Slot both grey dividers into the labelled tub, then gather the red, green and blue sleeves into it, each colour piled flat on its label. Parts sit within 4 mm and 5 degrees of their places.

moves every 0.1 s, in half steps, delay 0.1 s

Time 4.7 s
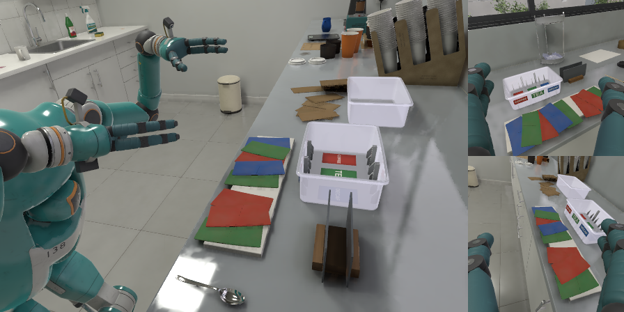C530 R454559382559530575581474446126t500425646i512574647m488574647e413573271 L479542458574506433433515427126t500575645i512426647m488426647e415604525

hold
R500492500e503502503 L498492500
R498476502500500498500e508500510 L496476501500500498500e503482497
R496458501e507490516 L496458501e505468495
R496446499498500498500e503476517 L496446501498500498500e503454497
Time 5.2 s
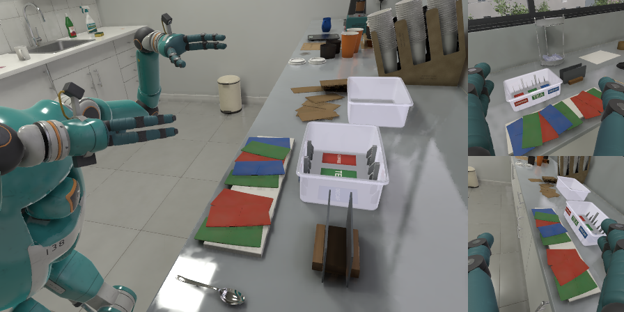C530 R454555383559529575580474447126t500425646i512574647m488574647e414573272 L479538458574505433433516427126t500575645i512426647m488426647e415602525

R498444500e501470516 L498444502e500448500
R500454500e495474513 L500454500e496452499
R502466500e487482512 L502466498e492460498
R504482499502500502500e479492510 L506482499502500502500e485472495
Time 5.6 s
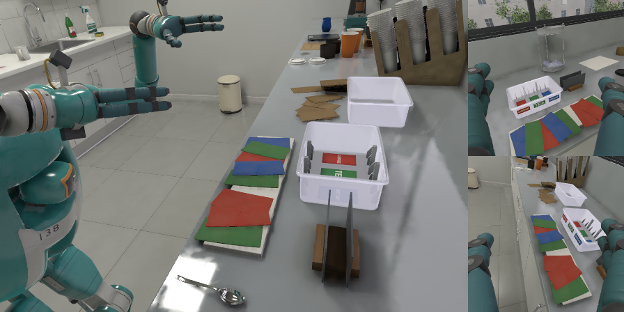C530 R453544383560529575580473447126t500425646i512574647m488574647e414567275 L478527458574504433433516427126t500575645i512426647m488426647e415592525

R507500497501500504500e484508507 L508502500501500504500e487488495
R504508499
hold
L498496500
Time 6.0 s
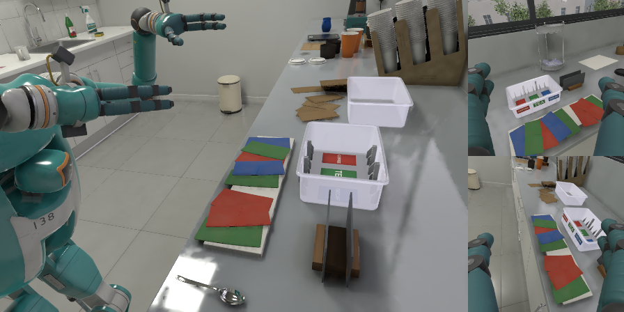C530 R454544382559530575581475447126t500425646i512574647m488574647e411567277 L479527458574506433433515427126t500575645i512426647m488426647e413589524

L498496500
R500498500 B501501500
B507505498
B518512494
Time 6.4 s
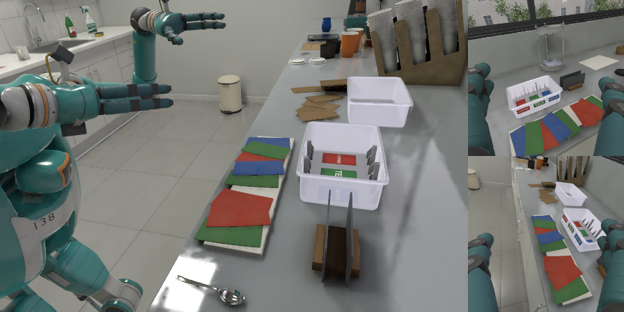C530 R454543382559530575581474447126t500425646i512574647m488574647e411567277 L479526458574506433433515427126t500575645i512426647m488426647e413588524

B531519489
B540525486
B546530485
B548531484
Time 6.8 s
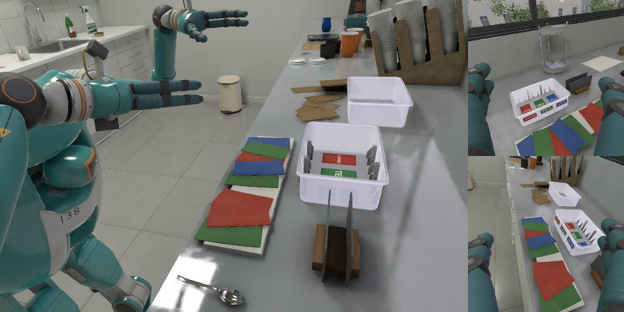C530 R470543384562530573579475444126t500425646i512574647m488574647e421567280 L497527459572506430430515430126t500575645i512426647m488426647e430588527

B546530484
B541526486
B533521489
B522514493
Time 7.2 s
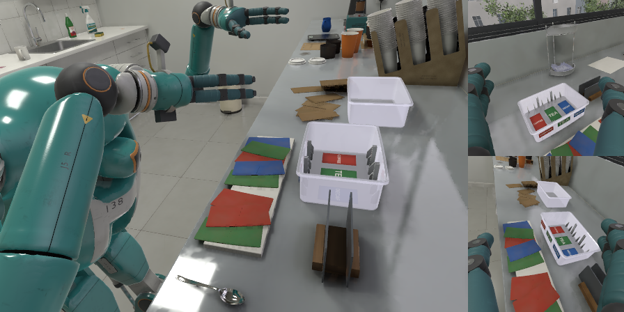C530 R492544387565530570576475441126t500425646i512574647m488574647e438567285 L523527461568506427427515433126t500575645i512426647m488426647e458588531

B509506497
hold
hold
hold
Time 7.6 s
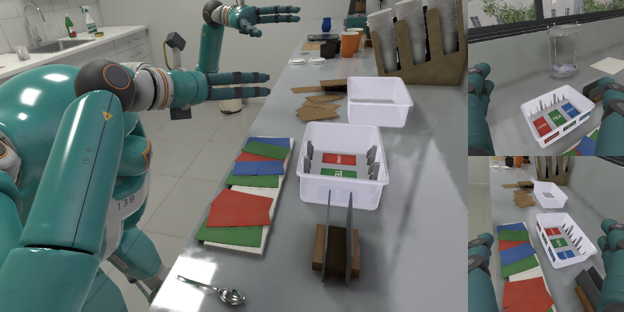C530 R495543388565530570576474440126t500425646i512574647m488574647e443567286 L527526460568506427427515434126t500575645i512426647m488426647e467588532

hold
hold
hold
hold
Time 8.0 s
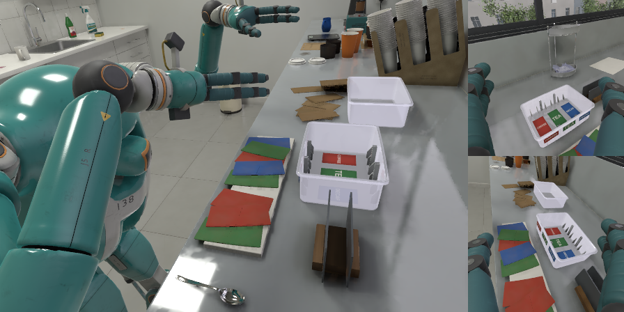C530 R495543388565530570576475440126t500425646i512574647m488574647e443567286 L527527460568506427427515434126t500575645i512426647m488426647e466588532

R492500487 L504506482506504503500t500493500i500507500m500507500
R481500472 L508512465513508506500t500488500i500512500m500512500
R473500458 L511514447519510508500t500489500i500511500m500511500
R467500454 L512516435523512511500t500491500i500511500m500511500
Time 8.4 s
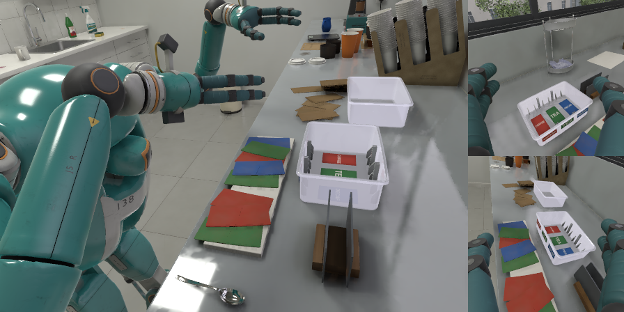C530 R493543384565530570576475440126t500425646i512574647m488574647e439567284 L528528455564513425424517438113t500566646i512435647m488435647e468585533

R466500449 L513520429525514511500t500493500i500511500m500511500
R466500447 L515520429525516511500t500494500i500511500m500511500
R464500447 L515520429523516511500t500494500i500511500m500511500
R464500449 L514518431523514509500t500494500i500511500m500511500
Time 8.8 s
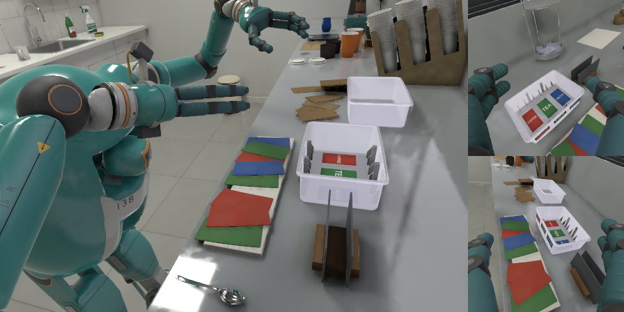C530 R485543372565530570576475440126t500425646i512574647m488574647e424568276 L531533440554532422416521450092t500557646i512448647m488448647e474568534

R469502456 L511516441519514508500t500493500i500511500m500511500
R474500463 L510514453517512508500t500492500i500511500m500511500
R478500465 L511516457515510508500t500491500i500512500m500512500e536462470
R475500461 L512516449515512508500t500491500i500512500m500512500e567500448
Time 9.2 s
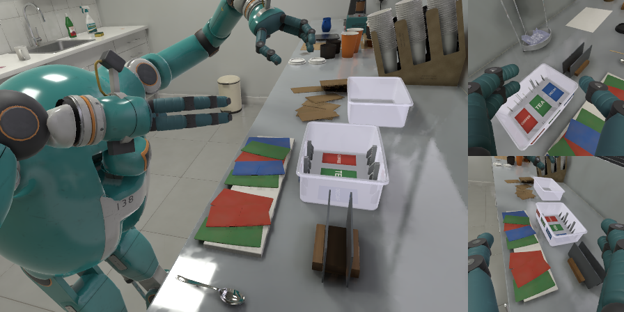C530 R478543363565530570576475440126t500425646i512574647m488574647e410572273 L533537427544547423410522462070t500549646i512461647m488461647e478548531

R471500456 L513520439519516510500t500491500i500512500m500512500
R470500450 L514516433521516511500t500491500i500513500m500513500
R468504448 L515522429521518511500t500489500i500513500m500513500
R464500449 L513520427521518511500t500488500i500512500m500512500
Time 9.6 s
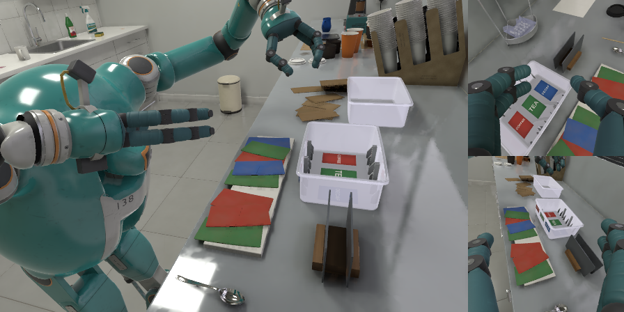C530 R472544353565530570576475440126t500425646i512574647m488574647e401579274 L536541414531560426405519475044t500538646i512476647m488476647e494549517

R464500449 L513522429521518511500t500487499i500506499m500506499
R466500447 L515520429521518511500t500486499i500504499m500504499
R466500447e482532512 L515520427521520511500
R466500447e485528510 L513522427519520510500t500494498i500507498m500507498
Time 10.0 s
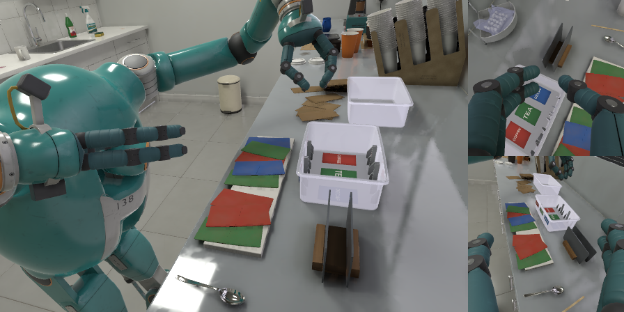C530 R465543343565529570576475440126t500425646i512574647m488574647e394588276 L538546401517572433402514490022t500524646i512484646m488484646e507548497

R464500447e483524510 L513522427517518510500t500497500i500501500m500501500e523480408
R464500449e483518510 L515520429517518510500t500496499i500502499m500502499e515472409
R466500451 L515520429515518508500t500502501i500498501m500498501
R471502456 L515524429513516508500t500499500i500500501m500500501
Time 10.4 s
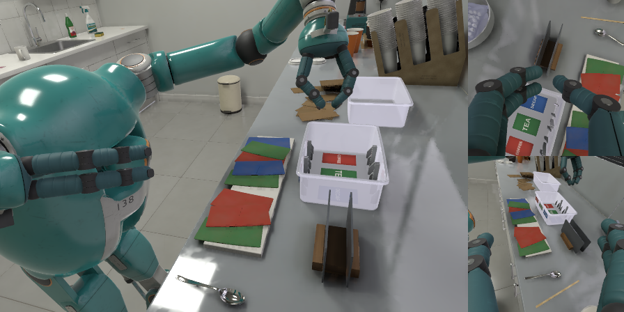C530 R456543330565529570576475440126t500425646i512574647m488574647e390594279 L541551383500582443400505508012t500516645i512488645m488488645e513543475

R476500463 L515522429511514505500t500494498i500505499m500505499
R487500478 L515522429508512501500t500500501i500499500m500499500
L515522429504512499500t500500501
R500500500 L514528433500510496500i500496501m500496501
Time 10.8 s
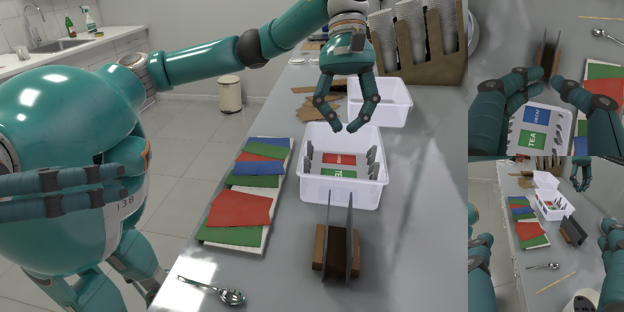C530 R452543324565529570576475440126t500425646i512574647m488574647e387596280 L544556369491586450402501518007t500514644i512489646m488489646e513540454

L512536439499508496500
L510550453499506496500
L508562469499504496500
L506572485499504496500
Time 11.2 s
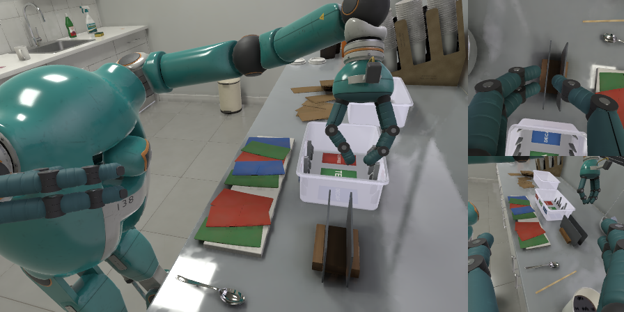C530 R452544324565530570576475440126t500425646i512574647m488574647e387596280 L546566355490586451403503526013t500516645i512486646m488486646e510541440

L503574494
L500564500500502498500
L500554502
L500532500
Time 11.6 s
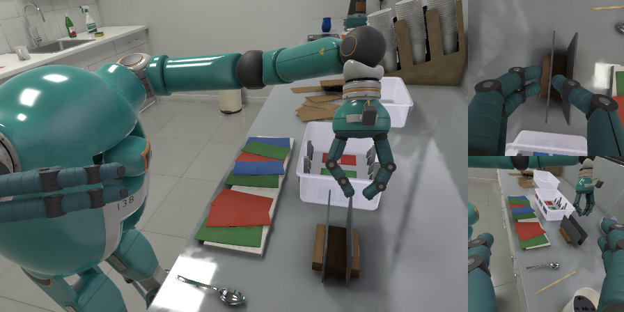C530 R452544324565530570576475440126t500425646i512574647m488574647e387596280 L546580354490587451404505528013t500516645i512486646m488486646e512550442

hold
L500500500
hold
L500500500
L497510496500502500500
L491526489
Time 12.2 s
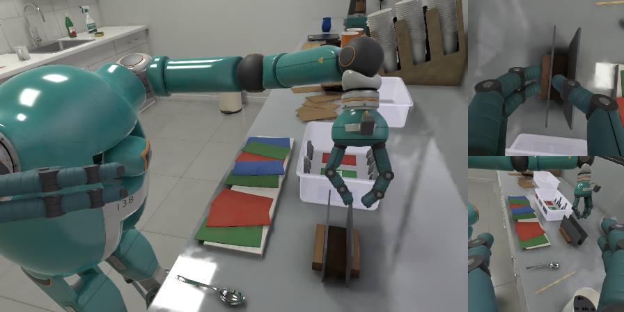C530 R452543324565530570576475440126t500425646i512574647m488574647e387596280 L546583354490587451404505528013t500516645i512486646m488486646e512553443

L489540489
L493546493
L496546498
L498540498t500498500i500501500m500501500
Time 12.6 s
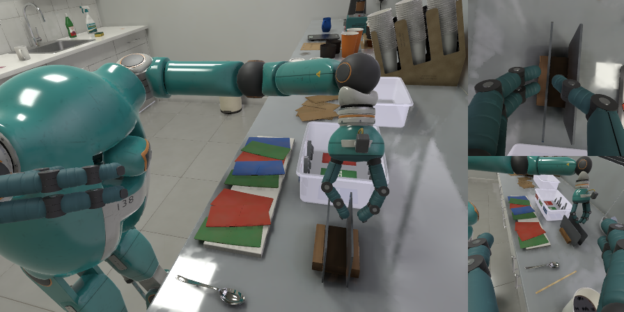C530 R452544324565530570576475440126t500425646i512574647m488574647e387596280 L545589352490587451404505529013t500516645i512486646m488486646e512557443

L498526500t500497499i500502499m500502499
L496510501t500499500i500501500m500501500
L496502501t500497499i500502499m500502499
L498500502t500492497i500506498m500506498
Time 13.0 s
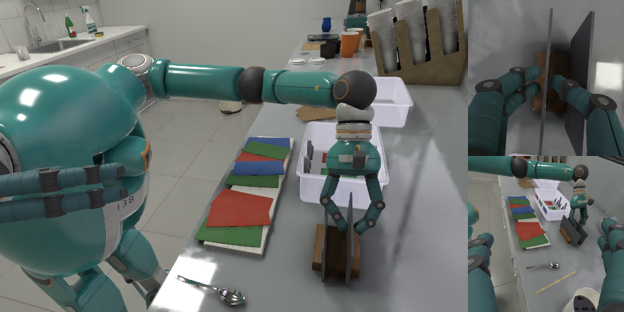C530 R452543324565530570576475440126t500425646i512574647m488574647e387596280 L544597352490586451404505529010t500514645i512487646m488487646e512560444

Lt500500501i500500501m500500501
Lt500500501i500500501m500500501
Lt500503501i500498501m500498501
Lt500496500i500504500m500504500
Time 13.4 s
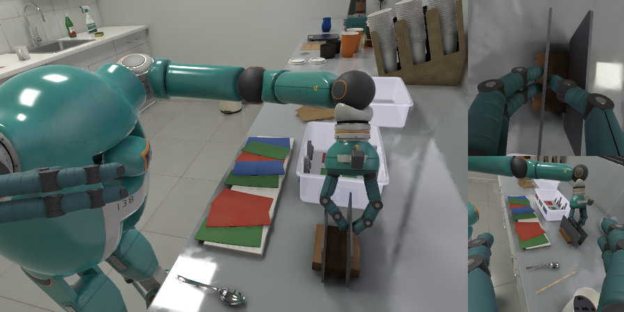C530 R452543324565530570576475440126t500425646i512574647m488574647e387596280 L544597352490586451404505529006t500511645i512489646m488488646e512560444

hold
Li500504500m500505500
Lt500501500i500505500m500502500
Lt500493497i500505498m500505498
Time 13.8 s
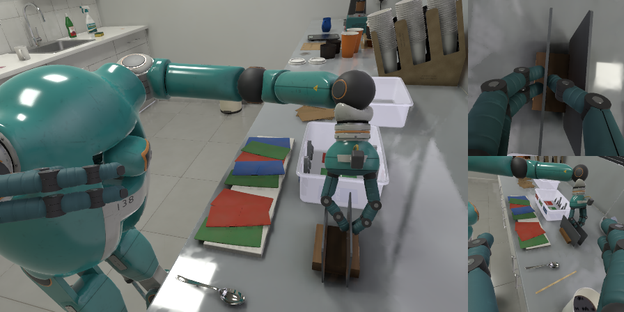C530 R452543324565530570576475440126t500425646i512574647m488574647e387596280 L544597352490586451404505529001t500509645i512491647m488491647e512560444

Lt500484492i500511494m500511494
Lt500476486i500516491m500517491
Lt500478487
Li500517492m500517492
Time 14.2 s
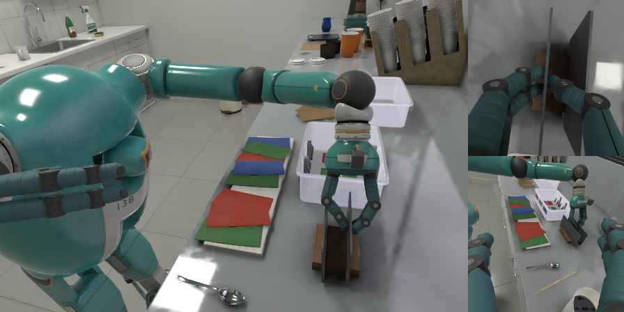C530 R452544324565530570576475440126t500425646i512574647m488574647e387596280 L544597352490586451404505529000t500507644i512493646m488493646e512560444

Lt500479488
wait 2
L500486500
L500468500
L500442500500494500500
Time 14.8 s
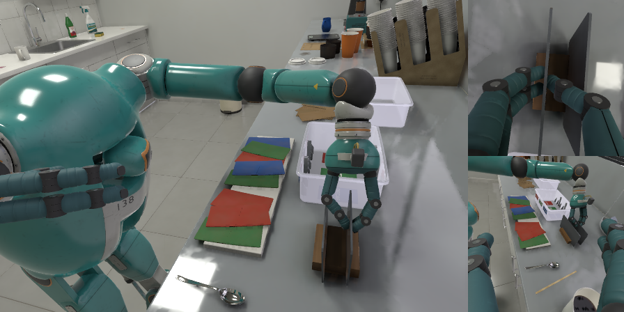C530 R452544324565530570576475440126t500425646i512574647m488574647e387596280 L544595352490586451404505529000t500507644i512493646m488493646e512560444

L500422500500484500500
L500412504500476500500
L501416510500470500500
R500500500 L507438529500466500500
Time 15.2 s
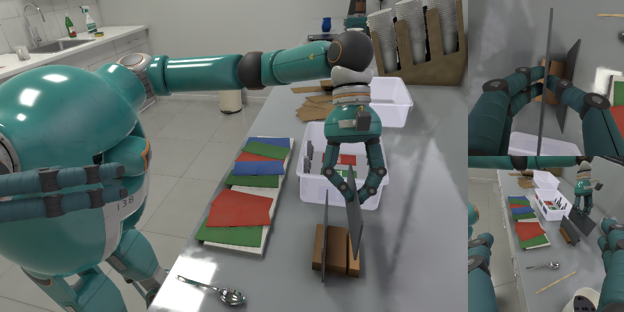C530 R452543324565529570576475440126t500425646i512574647m488574647e387596280 L544578353497586450401505516000t500507644i512493646m488493646e512551444

L512468552500464500500
L516490566500462500500
L518496569500462500500
L518498571500462500500
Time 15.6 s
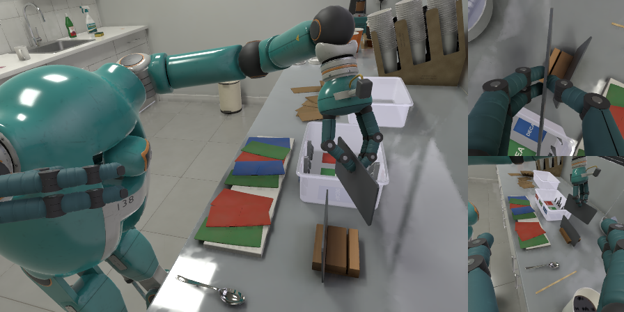C530 R452544324565530570576475440126t500425646i512574647m488574647e387596280 L546572362509586451400505492000t500507644i512493646m488493646e514547456

L516500568500464500500
L518500571500462500500
L518500569500462500500
L518500571500462500500
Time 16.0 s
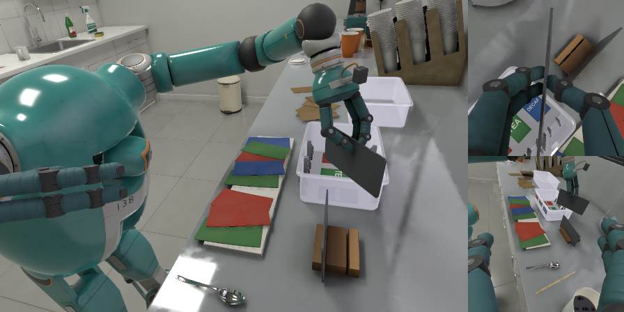C530 R452543324565529570576475440126t500425646i512574647m488574647e387596280 L551571380524586456408505460000t500507644i512493646m488493646e514547470

L518500569502464500500
L518502569502462502500
L516502568500462500500
L516502568500462500500
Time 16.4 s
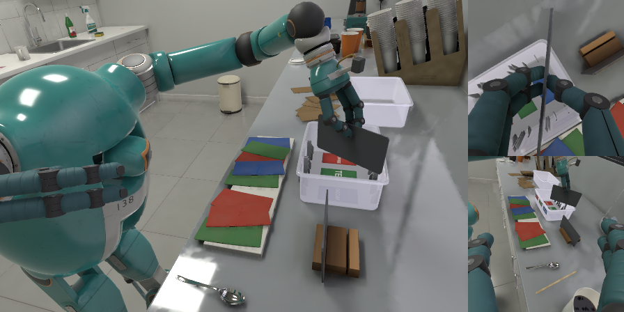C530 R452543324565529570576475440126t500425646i512574647m488574647e387596280 L555572395535587464423505436000t500507644i512493646m488493646e512546481

L518502571500462500500
L518502569502464500500
L518502569502464500500
L518504569500462500500
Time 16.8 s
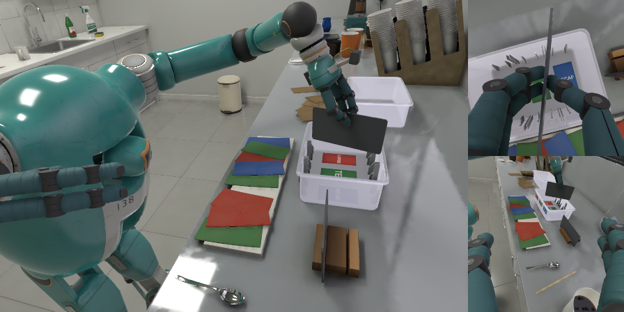C530 R452543324565529570576475440126t500425646i512574647m488574647e387596280 L559572410544587476444505417000t500507644i512493646m488493646e510545490

L518504567500462500500
L517504560500466500500
L512502548500474500500
L507502529502484500500
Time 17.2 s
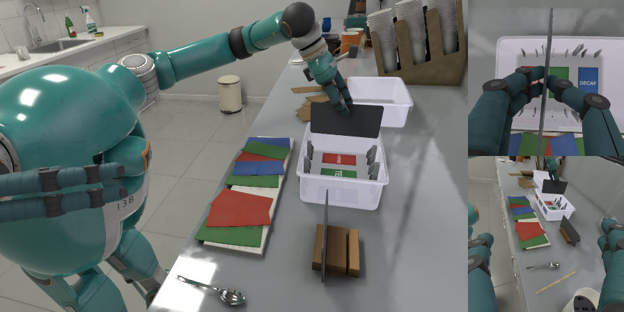C530 R452543324565530570576475440126t500425646i512574647m488574647e387596280 L563573424549586488468505405000t500507644i512493646m488493646e507544497

L503500510
hold
hold
L497508492
L496518485
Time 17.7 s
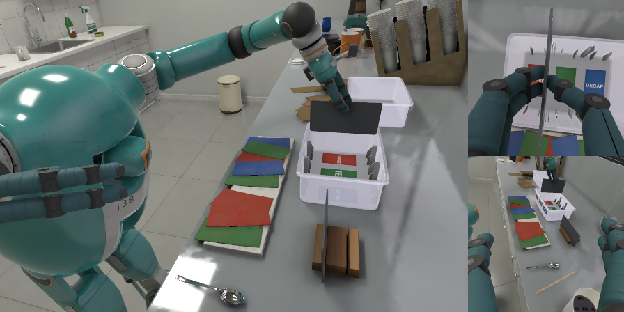C530 R452543324565530570576475440126t500425646i512574647m488574647e387596280 L564573427549587491472506404000t500507644i512493646m488493646e506544498

L497526488
L499528496
L500526502
L500524502
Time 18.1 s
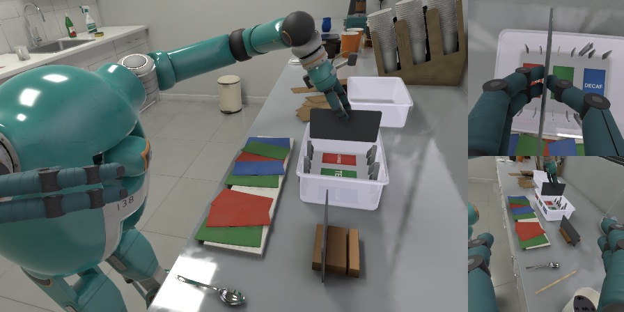C530 R452543324565530570576475440126t500425646i512574647m488574647e387596280 L563577425549587491472506404000t500507644i512493646m488493646e507546497

L500528500
L500536498
L500546500
L500550500500500498500
